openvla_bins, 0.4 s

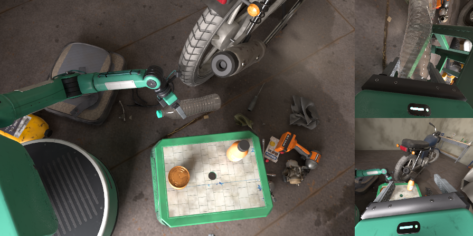R 123 238 482, 19 -82 53, 92 -4 -39, 110. L 9 -29 1145, 48 63 61, 41 45 -79, 78. Camera 1362, 1 -32 -95

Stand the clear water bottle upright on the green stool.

128 128 128 128 128 128 255 118 115 51 77 101 130 171
